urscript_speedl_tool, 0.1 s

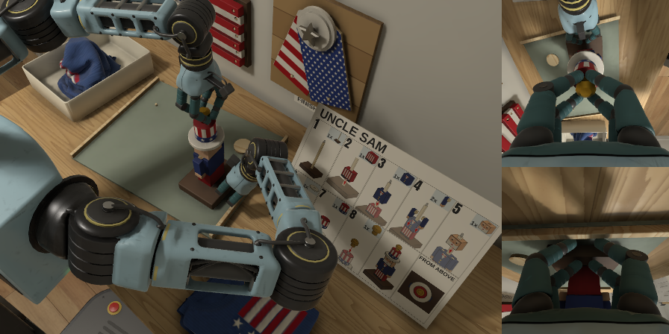R -52 898 619, -37 89 26, -56 1 -83, 23, tips 18 -20 130, 19 20 130, -19 13 128, -19 -13 128. L -103 674 658, 0 100 0, -71 0 -71, 1, tips 20 7 131, 19 -10 131, -19 -10 131, -19 10 131. Base. Camera 935, 0 80 61, 100 1 0

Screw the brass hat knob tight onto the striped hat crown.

speedl(in_tool([0.000, 0.000, 0.000, 0.00, 0.00, 0.00]), a=5) # right
rq_move(192) # right
set_thumb([0.000, 0.000, 0.000]) # right
set_index([0.000, 0.000, 0.000]) # right
set_middle([0.000, 0.000, 0.000]) # right
set_ring([0.000, 0.000, 0.000]) # right
speedl(in_tool([0.000, 0.000, 0.000, 0.00, -0.01, 1.86]), a=5) # left
rq_move(255) # left
set_thumb([-0.001, -0.011, -0.004]) # left
set_index([0.000, 0.000, 0.000]) # left
set_middle([0.000, 0.000, 0.000]) # left
set_ring([0.000, 0.000, 0.000]) # left
set_base([0.000, 0.000, 0.00])
